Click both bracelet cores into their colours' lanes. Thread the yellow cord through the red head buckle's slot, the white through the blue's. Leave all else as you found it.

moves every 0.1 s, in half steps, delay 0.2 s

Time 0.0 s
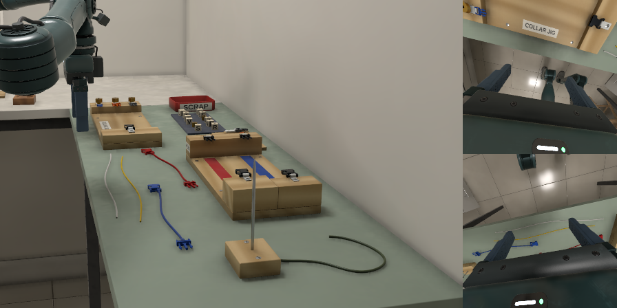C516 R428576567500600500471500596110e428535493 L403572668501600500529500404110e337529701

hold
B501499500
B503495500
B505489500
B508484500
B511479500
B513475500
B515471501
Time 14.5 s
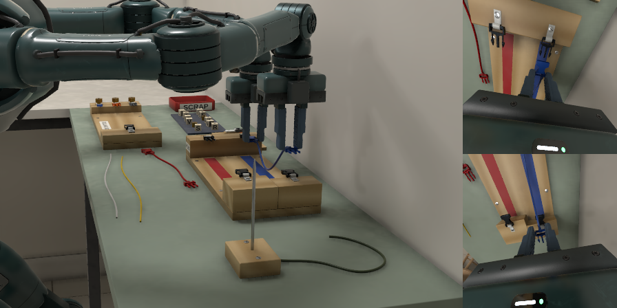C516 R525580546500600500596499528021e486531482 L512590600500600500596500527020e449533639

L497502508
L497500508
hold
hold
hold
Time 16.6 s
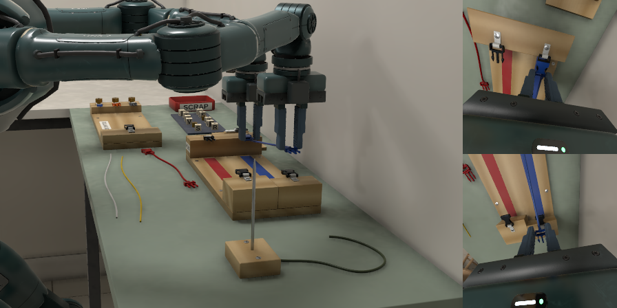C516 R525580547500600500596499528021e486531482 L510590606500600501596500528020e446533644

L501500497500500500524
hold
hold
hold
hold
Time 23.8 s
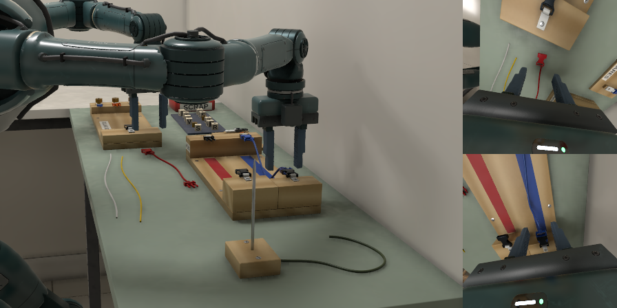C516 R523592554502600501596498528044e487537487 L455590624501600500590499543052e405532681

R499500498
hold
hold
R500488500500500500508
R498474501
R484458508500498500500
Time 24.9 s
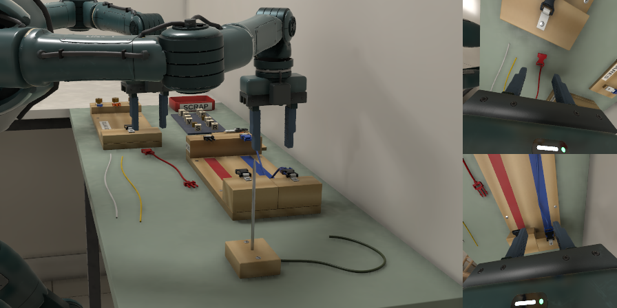C516 R513582558502600501595498532052e487533487 L455590624501600500590499543052e405532681

R398510547499490503500
R404512544499490503500
R416524538501490502500
R432534530500494500500
R454534521500496500500
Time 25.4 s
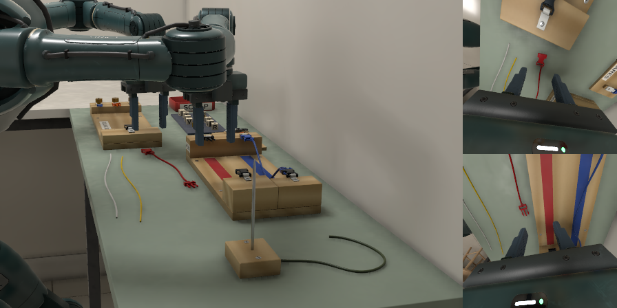C516 R487585570500600500591500541052e487535495 L455590624501600500590499543052e405532681

R475524513
R491514505
Re500498500
R500500500
hold
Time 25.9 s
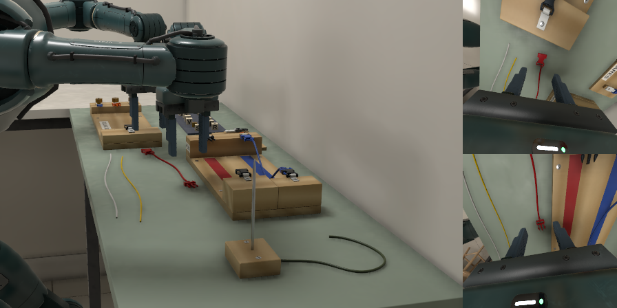C516 R478591573500600500590500544052e488537498 L455590624501600500590499543052e405532681

R500500500501500502478 L500502500500498500477
R500506500 L500506500
R500512500 L500514500
R501522497 L500524500
R501530497 L502532499500498500500
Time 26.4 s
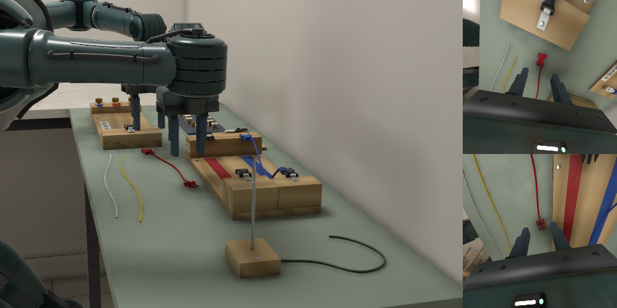C516 R478592573499600501590500544033e487538498 L455591624501600500590499544037e406532681

R501536497498498501500 L502536499
R499536498 L500536500
R499534498 L500534500
R500530500 L500530500
R502524499 L499524498
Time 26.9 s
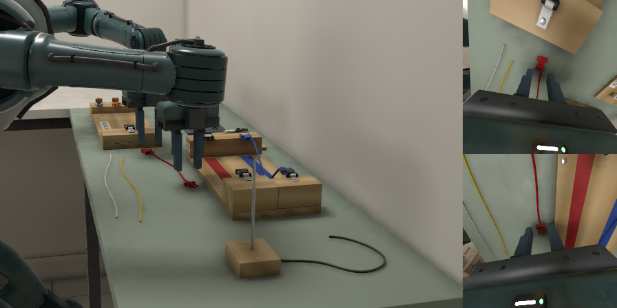C516 R478600573499600500590501545030e487542498 L455600624501600500590500545029e406536680

R500516500 L500518500
R500508500
R500504500
hold
R500500500500500500470 L500500500500500500471
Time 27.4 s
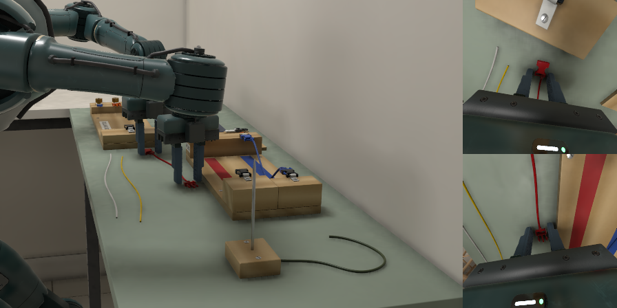C516 R478605573499600500590501544030e487544498 L455605624501600500590499545029e407538680

hold
hold
hold
hold
hold
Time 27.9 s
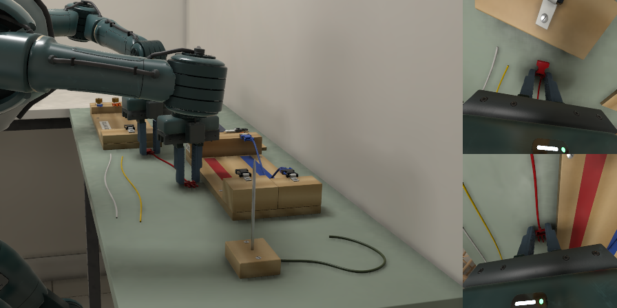C516 R478605573499600500590501544021e487544498 L455605624501600500590499545020e407538680

R498490501 L500494500
R498480501 L500486500
R498460501 L500474500
R500442500 L500462500
R501422502 L501446497
R499406503e502476504 L501436497e498470501
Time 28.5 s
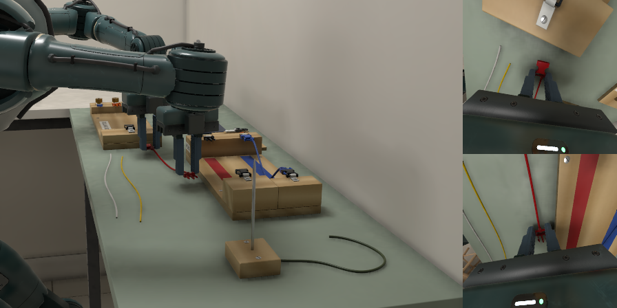C516 R478597573499600500590501545021e487540498 L455599624501600500590499545020e406536680

R497396504e500444504 L501432497e498468501
R500394500e497430504 L504430496e504466498
R509396491500502500500e496436496 L517430485
R519412479501504502500e495456485 L533438472500504500500
R537442463500508500500 L554458452500508500500
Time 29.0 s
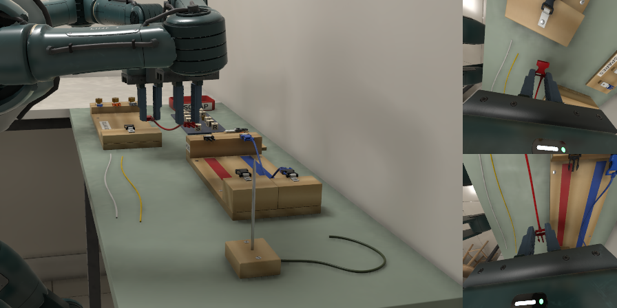C516 R478573573499600500590501544021e487529499 L456583623501600500590499545020e406530680

R551478450500510500500 L572480439500510500500
R558504442500510500500 L579500431500510500500
R559514439500512500500 L581510430500512500500
R557520440500512500500 L579518431499512498500
R555522441500510500500 L579522431501510497500
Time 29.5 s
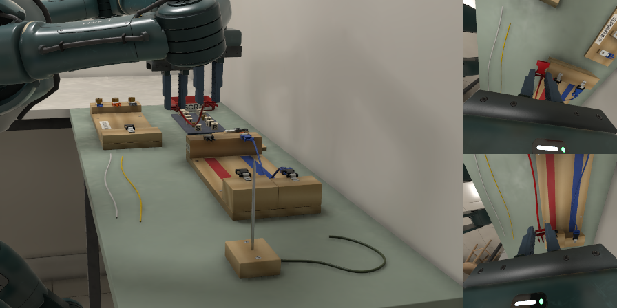C516 R491565560499600501593501536021e486524486 L475576607500600500593500536020e429525666

R552526444499510498500 L577526434501510497500
R548530449499510498500 L569532441500510500500
R532542466 L545540461499506498500e534512452
R517550485 L522544482499504498500e514516479
R505536497 L506532504
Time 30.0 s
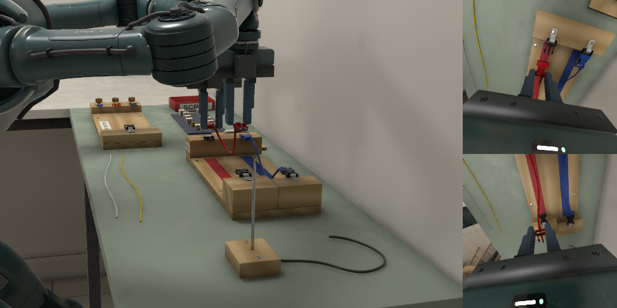C516 R504573546499600501596501528021e484529475 L492584591500600500596500528020e444528648

R500518500 L499522512
R500506500500502500500
R500502500
L500500500
hold
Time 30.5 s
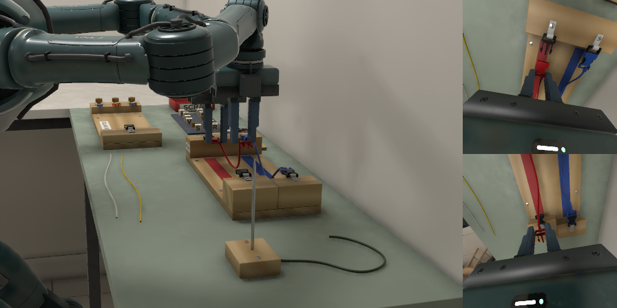C516 R505578546499600501596501527021e484532474 L493589592501600500596500528020e444531649

hold
L498502505
L497506508
L498508510
L498506510
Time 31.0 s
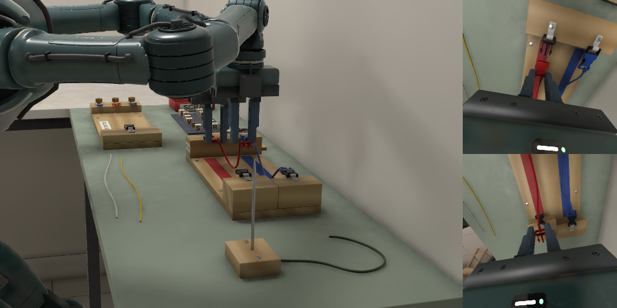C516 R504578546499600501596501528021e484532474 L493589593501600500596499528020e443531649

L496504511
L496504509
L497504508
L499502507
L500500504
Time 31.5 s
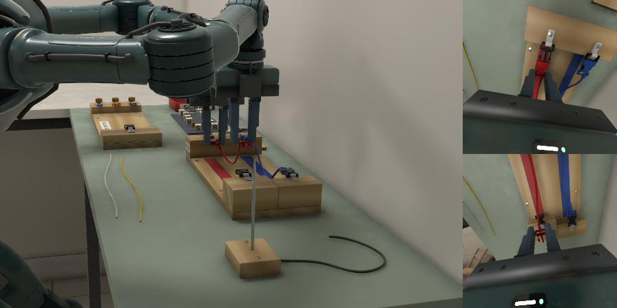C516 R504578546499600501596501528021e484532474 L492591595501600500596499528020e442532651

hold
hold
L498498505
L498498510
L497500515
L495500521
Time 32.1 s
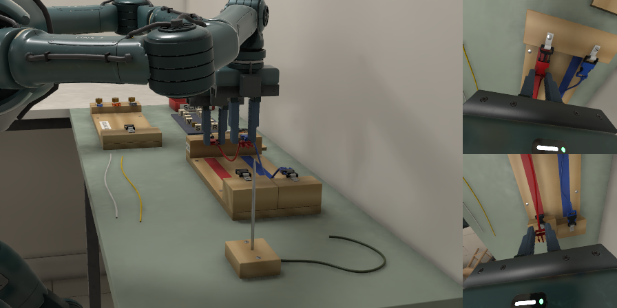C516 R504578546499600501596501527021e484532474 L492591596501600499596499527020e441532652

L493500526
L492502533505498502500
L493502526
L495502521
L495500516
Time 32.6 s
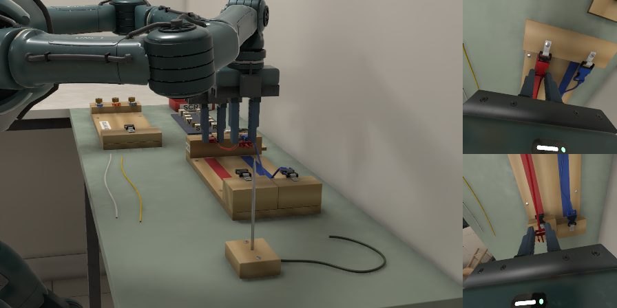C516 R504578546499600501596501528021e484532474 L491591600501600499596499528020e439532655

hold
L496500511
L498500505
L500500500
L501500497
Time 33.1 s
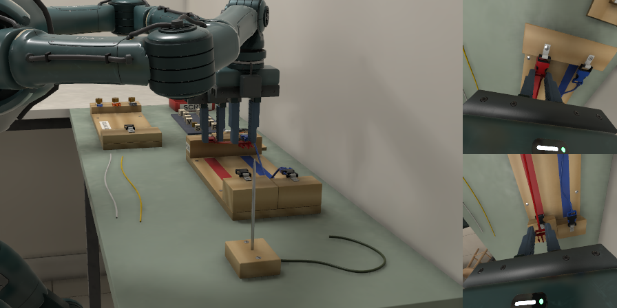C516 R504578546499600501596501528021e484532474 L491591600501600498596499528020e439532655

hold
L501500497
hold
hold
L500500496500500500524
hold
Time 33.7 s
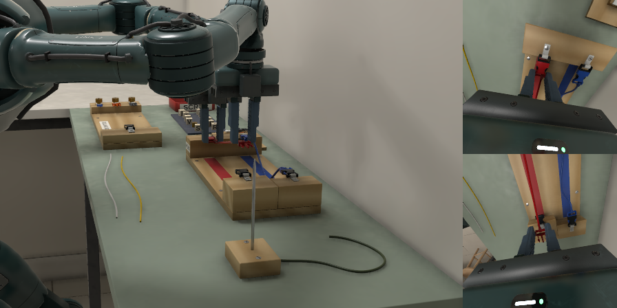C516 R504578546499600501596501528021e484532474 L491591600501600500596499528020e440532654

hold
hold
hold
hold
hold
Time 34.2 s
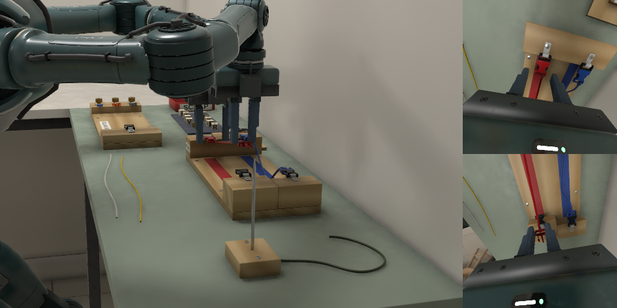C516 R504578546499600501596501528021e484532474 L491591599501600500596499528044e440532654

hold
L500490500500500500503
R500500500 L499478503
R498502505 L496460506
R496504513 L488448517e484470517
R492510529 L471450540e467470537
R489516544500498500500 L453464562e449480555
R484522557 L447474576e436488564
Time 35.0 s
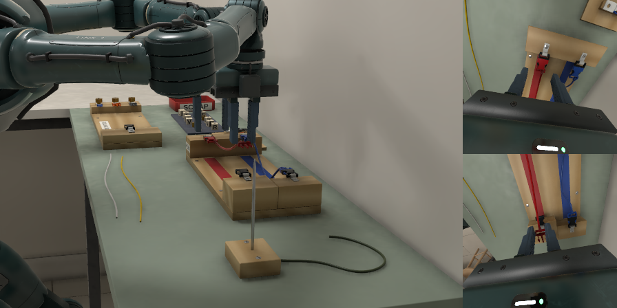C516 R504578548499600501596501527021e484532477 L489582602501600500596499528047e437527658

R482528561 L449478582
R488538542 L459478588
R494544519 L473480592
R502534499 L488482596
R503518492 L499482595
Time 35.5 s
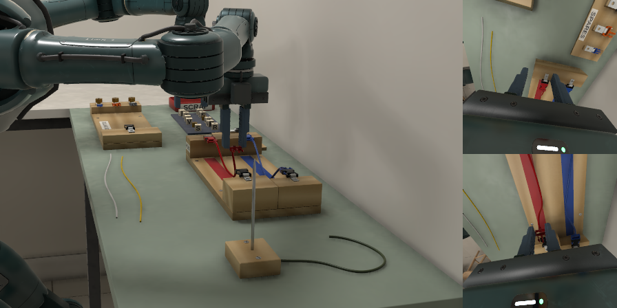C516 R500586560499600500596501528021e487536486 L477575623501600500596499528047e419525673

L505482585
R501502497499500498500 L508486570500500500500
L507492548
L504496529
L502498513
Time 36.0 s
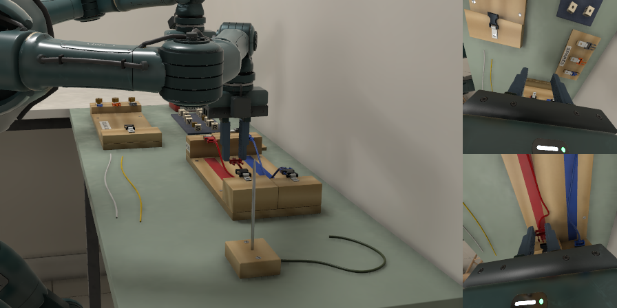C516 R501590560500600500596500528021e486537485 L477571645501600500596499528047e410526678

L500498504
hold
hold
hold
hold
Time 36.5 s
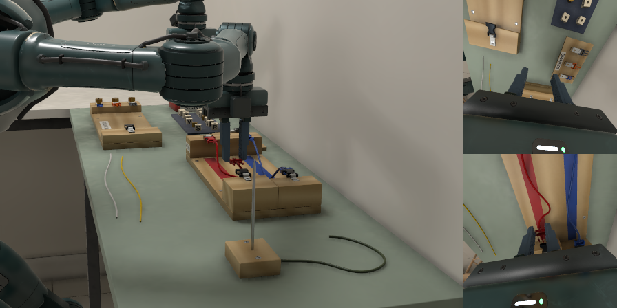C516 R501590560500600500596500528021e486537486 L477570648501600500596499528047e409526679

L501500497
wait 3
R502504495
R503508492
R502508490
R502506490500498500500
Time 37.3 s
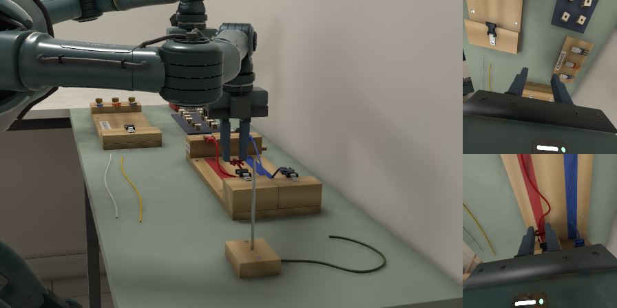C516 R501590559500600500596500528021e486537485 L477570647501600500596499528047e409526678

R504506489
R504506491
R503502492
R503500492
hold
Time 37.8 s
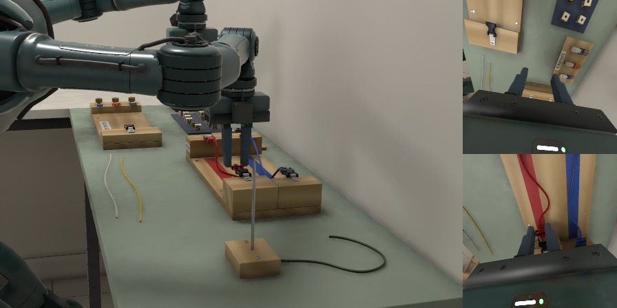C516 R502592556500600500596500529021e486538483 L477570647501600500596499528047e409526678

hold
hold
R503500496
R503500492
R503500485
R506500481
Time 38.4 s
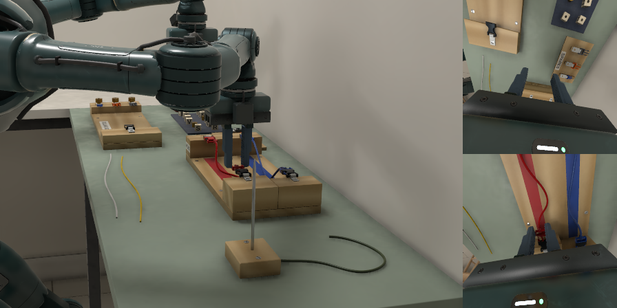C516 R502592555500600500596500529021e486538481 L477570647501600500596499528047e409526679

R506500481
R504500482
R505500484
R505500484
R505502484 L501500497
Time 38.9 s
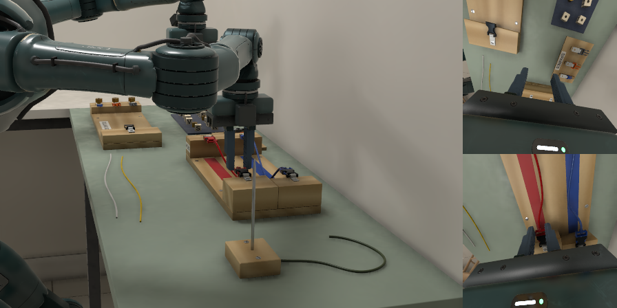C516 R503591552500600501596500529021e485538478 L477570647501600500596499528047e409526679

hold
R504502489
R502502495
R502502499
R499502503
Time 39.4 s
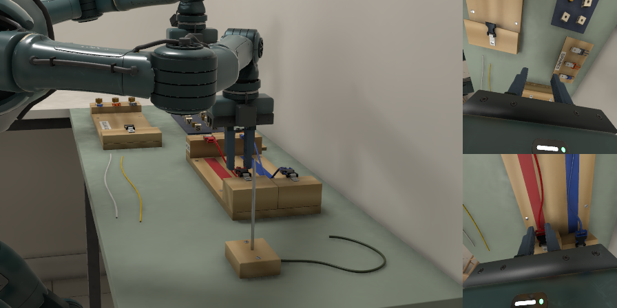C516 R503591552499600502596500529021e485538478 L477570647501600500596499528047e410526678

R499500503
R499500503
hold
hold
R499500503500500500523
hold
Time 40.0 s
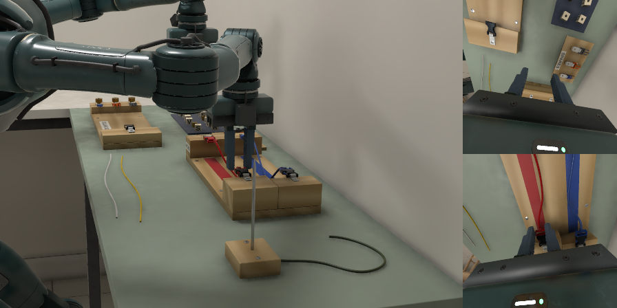C516 R503591552500600500596500529021e485538479 L477570647501600500596499528047e410526678

hold
hold
hold
hold
hold
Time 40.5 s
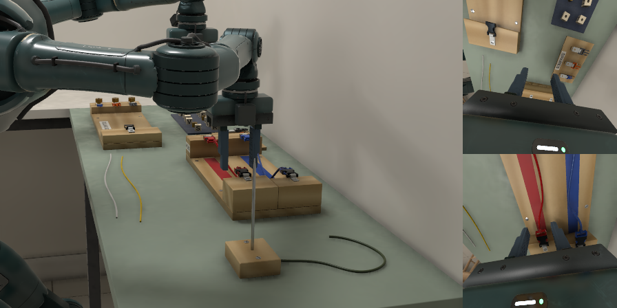C516 R503591552500600500596500529044e485538479 L477570647501600500596499528047e410526678

hold
R500490500
R499478503500500500503
R491460509
R476450519
R452462538500502500500
R431484558e508484543
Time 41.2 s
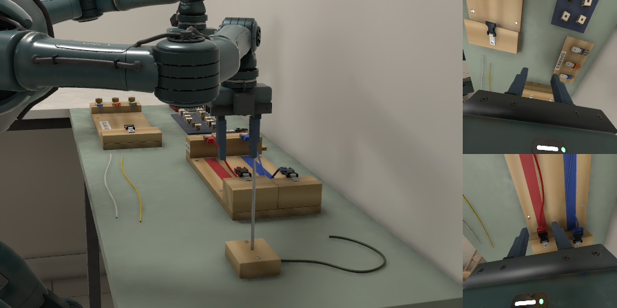C516 R501584554500600500596500529047e485535481 L477570647501600500596499528047e410526678

R419500566500502500500 Le502494499
R418504568501504502500
R418504568
R417508567500502500500
R417504567500502500500
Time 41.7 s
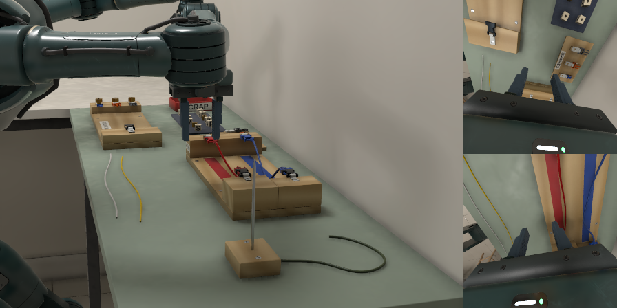C516 R480583570499600500596500526047e487532495 L477570647501600500596499528047e410525678

R417504567500502500500
R419504566500504500500
R420504568
R421506565501502502500
R423510561501502502500
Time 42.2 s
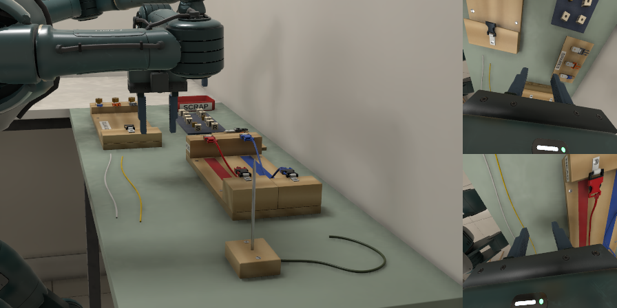C516 R458584588500600500597500524047e485532518 L477570647501600500596499528047e410525678

R435522553
R448530544502502499500
R467528528
R480520514
R492510506
